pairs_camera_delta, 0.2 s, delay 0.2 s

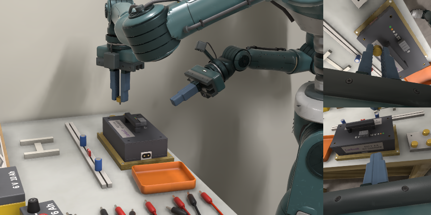R 38 -19 1230, -79 55 -26, -48 -29 83, 0. L -103 -29 1172, -3 95 31, 85 19 -49, 16. Base. Camera 451, 3 -95 -30

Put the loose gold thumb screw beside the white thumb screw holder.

R: position x=+0 y=+0 z=+0 grip=+1 | L: position x=-16 y=-19 z=+73 rotation rx=-0.3 ry=+14.4 rz=+4.5 grip=-8
